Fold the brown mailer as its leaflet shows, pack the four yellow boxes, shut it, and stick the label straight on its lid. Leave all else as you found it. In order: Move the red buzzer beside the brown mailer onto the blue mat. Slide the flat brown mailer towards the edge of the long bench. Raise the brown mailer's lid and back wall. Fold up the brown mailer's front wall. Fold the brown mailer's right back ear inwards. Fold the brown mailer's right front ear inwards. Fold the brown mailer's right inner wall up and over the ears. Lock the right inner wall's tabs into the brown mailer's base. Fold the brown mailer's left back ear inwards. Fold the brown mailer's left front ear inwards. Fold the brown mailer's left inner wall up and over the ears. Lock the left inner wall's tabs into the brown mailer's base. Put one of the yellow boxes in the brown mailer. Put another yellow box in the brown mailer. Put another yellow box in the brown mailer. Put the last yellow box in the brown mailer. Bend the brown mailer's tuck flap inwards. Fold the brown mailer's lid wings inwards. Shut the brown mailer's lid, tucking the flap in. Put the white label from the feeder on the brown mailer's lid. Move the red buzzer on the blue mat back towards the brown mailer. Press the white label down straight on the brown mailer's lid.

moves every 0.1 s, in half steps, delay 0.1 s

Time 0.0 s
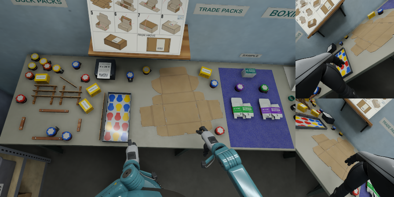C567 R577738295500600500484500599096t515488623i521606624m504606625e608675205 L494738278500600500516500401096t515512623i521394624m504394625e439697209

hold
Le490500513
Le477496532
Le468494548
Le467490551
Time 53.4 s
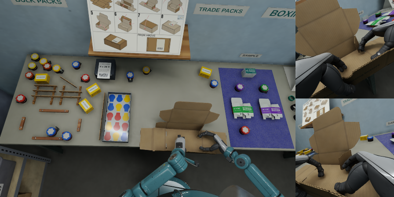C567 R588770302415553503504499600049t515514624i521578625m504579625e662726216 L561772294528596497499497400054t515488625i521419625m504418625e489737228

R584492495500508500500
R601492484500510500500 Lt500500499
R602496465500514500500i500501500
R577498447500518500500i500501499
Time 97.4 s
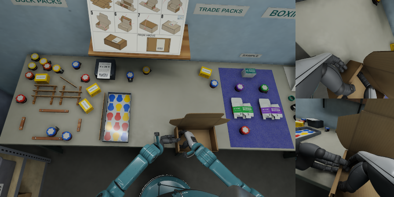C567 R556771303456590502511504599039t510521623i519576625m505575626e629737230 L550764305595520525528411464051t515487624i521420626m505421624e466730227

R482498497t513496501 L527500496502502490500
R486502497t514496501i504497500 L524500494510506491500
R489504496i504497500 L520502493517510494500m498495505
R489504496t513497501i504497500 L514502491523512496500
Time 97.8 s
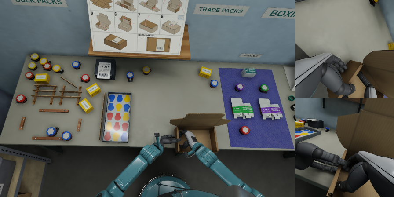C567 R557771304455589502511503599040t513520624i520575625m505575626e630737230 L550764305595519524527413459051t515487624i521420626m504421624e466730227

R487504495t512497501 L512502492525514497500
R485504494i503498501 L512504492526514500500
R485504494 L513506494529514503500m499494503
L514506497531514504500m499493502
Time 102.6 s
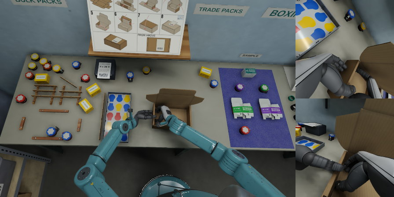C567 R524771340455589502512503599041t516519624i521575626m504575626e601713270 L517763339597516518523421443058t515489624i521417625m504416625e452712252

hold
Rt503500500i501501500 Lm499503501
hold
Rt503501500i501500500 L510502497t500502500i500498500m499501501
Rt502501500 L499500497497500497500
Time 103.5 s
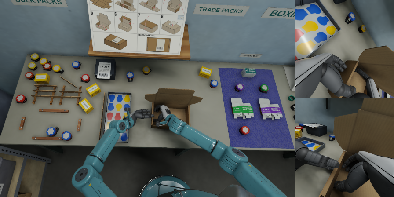C567 R524770340454589502511503599047t518516624i522579626m504578626e600712271 L514759339597515517522421443060t515491624i521415625m504416626e450711251

R540478501e560494522 L480424490521518513500t500512500i500488500m500487499
R551452501e577480533 L486442492522522515500
R556430501t499498500i499502500m500502500e586470532 L489460496520524519500
R565422498501496498500t499492500i500508500m500509500 L491474496520526521500
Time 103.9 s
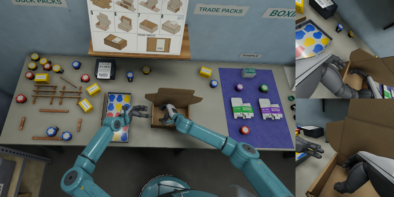C567 R533763340453588503512503599051t516514624i521580626m504580626e612710275 L510746336597523507521432430083t515502624i521404625m504404625e443703249

R576426494502492494500t499487500i500513500m501515500 L491480496519526523500
R589444488505484487500t500485500i500514500m501518499 L490484498517526522500
R597466485510478480500m501514499e599470501 L492484499517526522500
R600482482513474477500m500506499e597468494 L493484497518526525500
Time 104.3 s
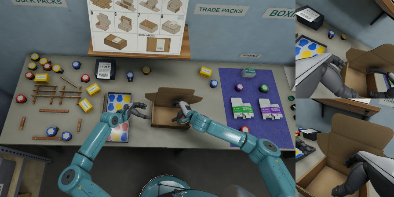C567 R550750338459591502504499600081t515499625i521595626m504597625e631704279 L508742335592538493517446418085t515503624i521403625m504403625e441700250

R601488480514474475500m500499500e594466486 L493484497518526525500
R601488478512472475500 L493484497517526522500
R601490478512472475500 L493484495517526522500
R599486479512474475500m500499500 L493484495519526523500
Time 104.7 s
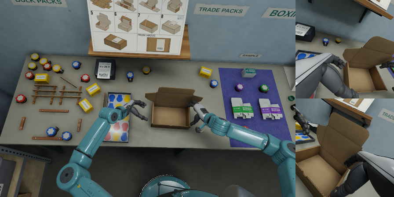C567 R571747334475597506484490598086t515496624i521597626m505598625e651697276 L506740334582554483508459409085t515503624i521403625m504403625e441697252

R599484479512474475500 L493484495519526523500
R598480481512472475500e577450464 L493484495517526522500
R597476483513472477500e572446460 L493484495517526522500
R595470484513474477500 L495484496517526522500
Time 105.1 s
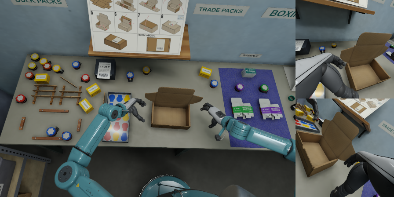C567 R593744329491599512463486592086t515496624i521597626m505598625e668689268 L504737333568570477496472404085t515503624i521403625m504403625e440694254

R594466486512474475500 L496484494518524525500
R594466486512474475500 L494484493518524525500
R596462487514472475500 L494484493517526522500
R594462486514472475500 L495484496517526522500
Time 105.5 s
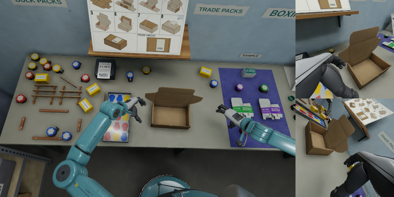C567 R613737326505598521443485581086t516496624i521597626m505598625e681678257 L502734332551583476482483403085t515503624i521403625m504403625e439691255

R594462486512474475500 L496486494517526522500
R596462487512474475500 L494486493519526523500
R593462488512474475500 L495486491519526523500
R591464487513474477500 L494484493517526522500
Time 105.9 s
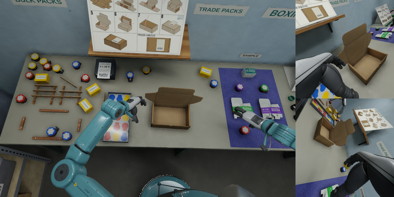C567 R634728324517593533427490567086t516496624i521597626m505598625e690670243 L500731331532593480466492406085t515503624i521403625m504403625e439689256

R584466488513476479500 L494486493516526524500
R566474492509482482500 L495486491516526524500e494482500
R541484495505488487500 L495486491519524523500
R520492497 L494486493517524522500
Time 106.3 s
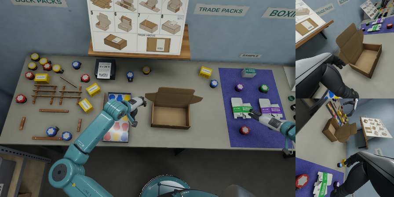C567 R649722322524587543416496555086t516496624i521597626m505598625e694666230 L498728329513598489449497414085t515503624i521403625m504403625e438686256

R506498500501498498500 L495488491517526522500
L495488491517526522500
L495488491519526523500
L493486491519526523500
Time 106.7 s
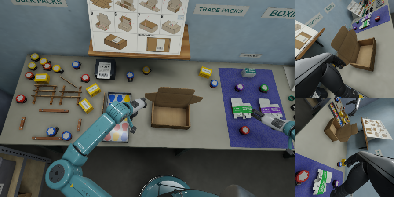C567 R651721322524587544415497553086t516496624i521597626m505598625e694665228 L496726328496600501435498424085t515503624i521403625m504403625e436684255

L493488491516526524500
L495488491516524524500
L495488491517524522500
L493490491517526522500
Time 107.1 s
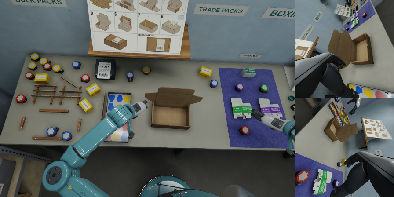C567 R651721322524587544415497553086t516496624i521597626m505598625e694665228 L494723327481597516422495437085t515503624i521403625m504403625e435682254

L491490490517526522500
L493490491517524522500
L493490491516522519500
L496492494511518515500
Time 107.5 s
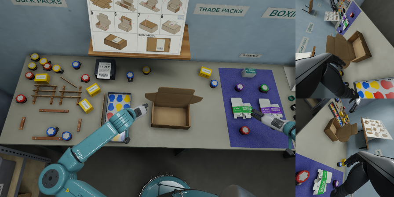C567 R651721322524587544415497553086t516496624i521597626m505598625e694665228 L492721325470590533413489451085t515503624i521403625m504403625e433680251

L497496497507512509500
L498498499504504506500
hold
L500500500500500500500
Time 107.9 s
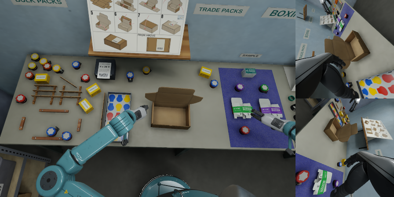C567 R651721322524587544415497553086t516496624i521597626m505598625e694665228 L492719325467586540411486457085t515503624i521403625m504403625e432679250

hold
hold
B504501505
B515504519
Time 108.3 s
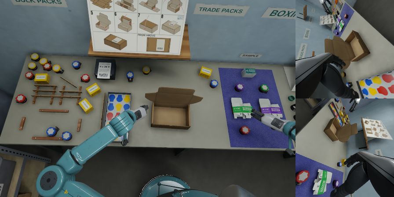C567 R651721322524587544415497553086t516496624i521597626m505598625e694665228 L492719325467586540411486457085t515503624i521403625m504403625e432679250

B529508537
B540511551
B543512554
B538511547
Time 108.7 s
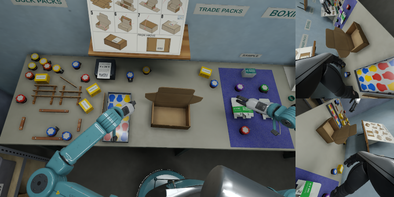C567 R633722345519587546410497543086t516496624i521597626m505598625e689665252 L474720330463586535417486446085t515503624i521403625m504403625e426679248

B525507532
R502498494 B510503514
hold
hold
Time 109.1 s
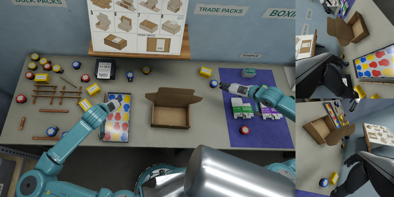C567 R618721360515587548407497535086t516496624i521597626m505598625e680665277 L461720332460586532421486440085t515503624i521403625m504403625e419679246

hold
hold
hold
hold
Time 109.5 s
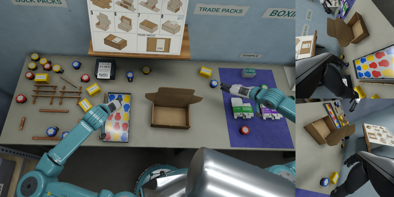C567 R619721359515587548407497536086t516496624i521597626m505598625e680665276 L462720331460586532421486440085t515503624i521403625m504403625e419679246

R500502500 L500502500
R499510502e500512500 L499510502e502516501
R500526500e500530500 L500526500e501536503
R500542500e502546501 L500542500e499552504
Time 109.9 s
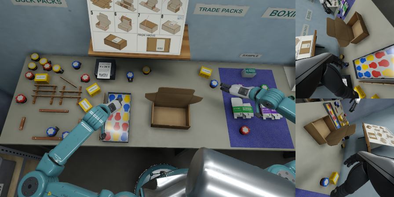C567 R619723359515587548407497536086t516496624i521597626m505598625e680666276 L462721331460586532421486440085t515503624i521403625m504403625e419680246

R499552502e501552503 L500552500e499560504
R500560500498500499500e501554503 L499558502e499562502
R500554500e501550503 L500556500498500499500e499558504
R500548500e501546503 L500548500e499554504
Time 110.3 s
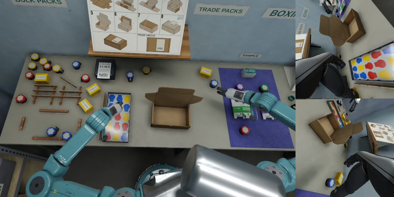C567 R619735359515587547407497536086t516496624i521597626m505598625e680676277 L462733332460586532421486440085t515503624i521403625m504403625e419692246

R499544502e502540501 L500544500500500500500e497550503
R500544500e502540501 L500542500e497548503
R500542500e502538501 L500542500e497548503
R501542498e503536499 L500540500e497546503
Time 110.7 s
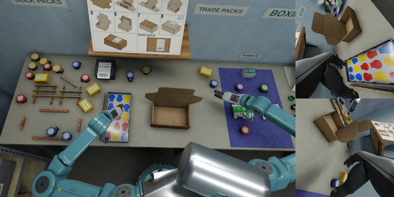C567 R619744360515587547407497536086t516496624i521597626m505598625e680685277 L462742332460586532421486440085t515503624i521403625m504403625e418703247

R500530500502500501500e503530499 L501532498e497544503
R501516498e501520496 L501516498502500501500e497532503
Re501506498 Le497516501
R501500498
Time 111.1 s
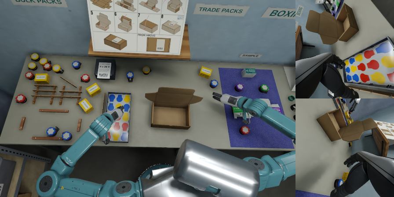C567 R619749359515587548407497536086t516496624i521597626m505598625e681692277 L462747331460586532421486440085t515503624i521403625m504403625e417712248

hold
hold
hold
R499500513 L494502510
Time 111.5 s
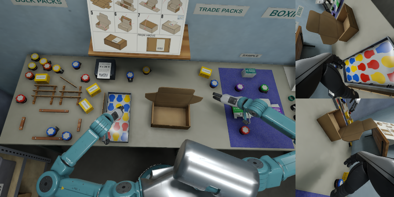C567 R619749359515587548407497536086t516496624i521597626m505598625e681692277 L462747331460586532421486440085t515503624i521403625m504403625e417712248

R495498528 L485500522
R487496553 L470498544
R484494573 L456498562
R481494590e464564568 L446500575
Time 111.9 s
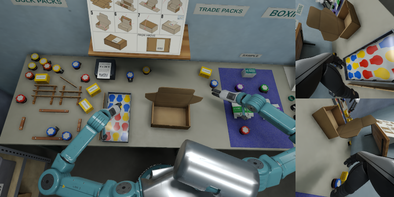C567 R617748367515587548407497536086t516496624i521597626m505598625e679696282 L458747338460586532421486440085t515503624i521403625m504403625e418713250

R479494595 L444500581
R479498597 L441500582
R480498600 L442502580
R480502598 L442506580
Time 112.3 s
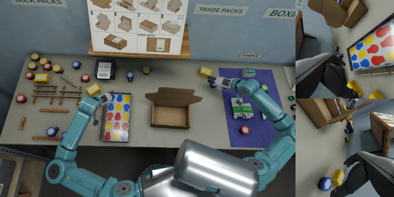C567 R613747387515587547407497535086t516496624i521597626m505598625e670708297 L446747355460586532421486440085t515503624i521403625m504403625e422716260

R480506598 L444510581
R480510598 L444512581
R480514593 L445514577
R484526573 L457524560
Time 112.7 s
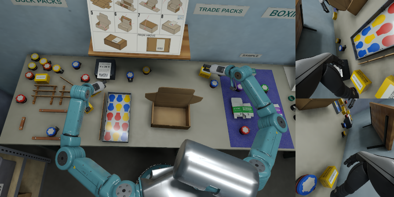C567 R609749408515587547406497535086t516496624i521597626m505598625e655714312 L434749372461586532421486440085t515503624i521403625m504403625e428717273

R491538548 L471536540
R499538525503500499500 L484538517502498501500
R501532509 L494532504
R500518500 L500520500
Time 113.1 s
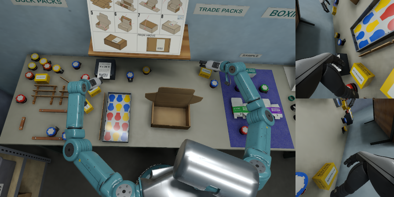C567 R607756417515587547406497535086t516496624i521597626m505598625e644715320 L429756379460586532421486440085t515503624i521403625m504403625e434717281

hold
hold
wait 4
L501498498
hold
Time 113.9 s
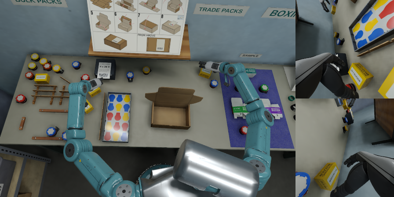C567 R607757416515587548406497535086t516496624i521597626m505598625e644717319 L429757379460586532421486440085t515503624i521403625m504403625e434718281

hold
hold
L500510500
L500520500
L500534500500498500500
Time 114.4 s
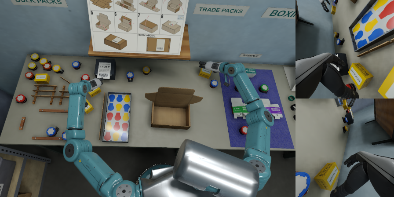C567 R607757416515587548406497535086t516496624i521597626m505598625e644717319 L429758379460586532421486440085t515503624i521403625m504403625e434718281

L500542500
L501542498
L499534497t500495500i500505500m501503500
L500524500t500493500i500507500m501505500
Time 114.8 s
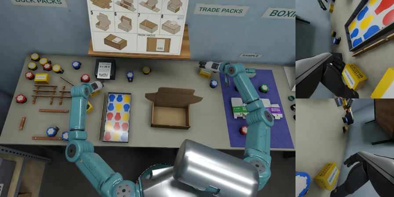C567 R607757416515587548406497535086t516496624i521597626m505598625e644717319 L429766379460586532422486439085t515503624i521403625m504403625e436721281

L500518500t500493500i500507500m500505500
Lt500493500i500507500m500505500
L500502500t500493500i500507500m500505500
Lt500499500i500501500m500505500
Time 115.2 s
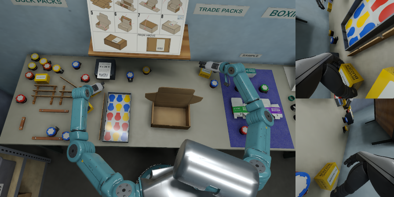C567 R607757416515587548406497535086t516496624i521597626m505598625e644717319 L429770378460586532422486439071t515496624i521411625m504408625e436723280

Lm500505500
Lm500505500
L500498500t500494501i500505501m500500501
L500486500t500489501i499507501m500501500
L500470500t500485500i499508500m500502499
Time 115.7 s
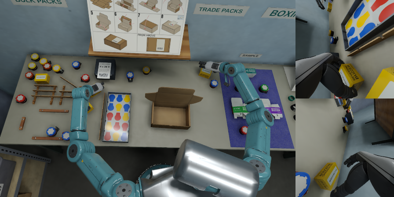C567 R607757416515587548406497535086t516496624i521597626m505598625e644717319 L429770378460586532422486439069t515496624i521412625m504413626e436723280

L503442499t500487500m500503499
L509422493498502499500i500509500
L533424477500508500500m500504500e473474481
L559446459500514500500
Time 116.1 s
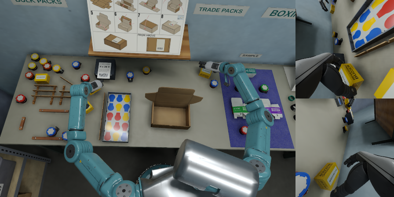C567 R607757416515587548406497535086t516496624i521597626m505598625e644717319 L430759378460586532422486439067t515494625i521412625m504412625e434719280

L578470445500520500500
L586486442498522499500
L588494441498522499500
L589496439498522499500
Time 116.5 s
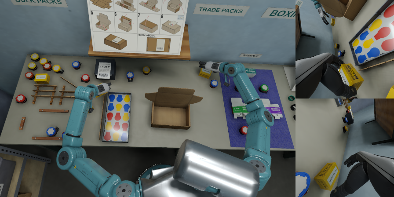C567 R607757416515587548406497535086t516496624i521597626m505598625e643716319 L445750368464586537415486450066t515494625i521412625m504412625e428718272

L589496439498524499500
L589494439499524497500
L589494439501522498500
L589494439500522500500
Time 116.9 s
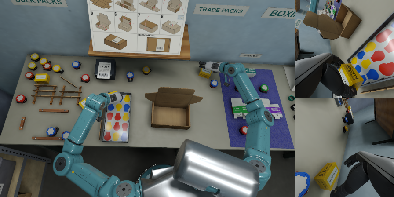C567 R607757416515587548406497535086t516496624i521597626m505598625e643716319 L463749355471586542408486464066t515494625i521412625m504412625e426719266

L588494441498522499500
L588494442498524499500
L590494448498522499500
L594494454500522500500
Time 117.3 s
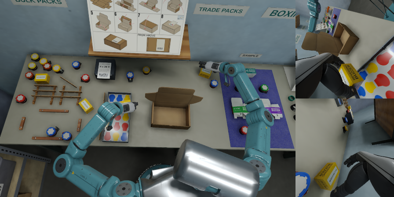C567 R607757416515587548406497535086t516496624i521597626m505598625e643716319 L482748343478586546403486479066t515494625i521412625m504412625e426721265

L597496468501520498500
L594496481499518497500
L591498498498514499500
L588500511500512500500
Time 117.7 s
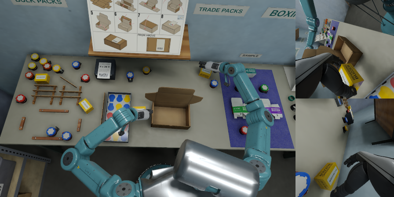C567 R607757416515587548406497535086t516496624i521597626m505598625e643716319 L502747335485586549401486494066t515494625i521412625m504412625e432725273

L586502521500510500500
L584502527500508500500
L581502530500508500500
L577502529501508498500
